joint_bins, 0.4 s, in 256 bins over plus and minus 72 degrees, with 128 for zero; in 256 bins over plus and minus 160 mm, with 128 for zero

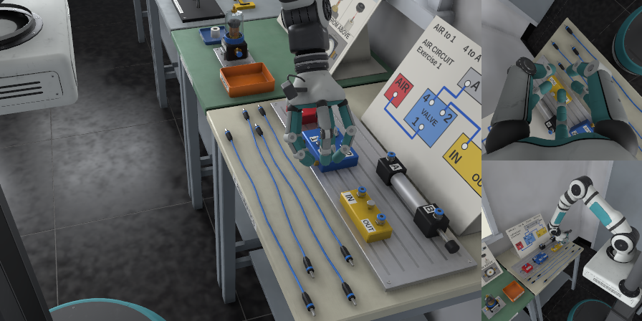R joints -2 49 105 -55 46 -30, 549 -127 191, -6 -59 -81, 17 79 -59, 38, tips 0 -29 146, 25 -8 146, 15 21 146, -16 21 146, -25 -8 146. Torso joints 875. Base. Camera 206 -770 771, 22 74 -64, 96 -29 0

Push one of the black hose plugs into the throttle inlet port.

124 147 106 129 123 111 53 128 127 131 136 125 132 134 135 132 123 135 132 120 125 132 128 128 128 128
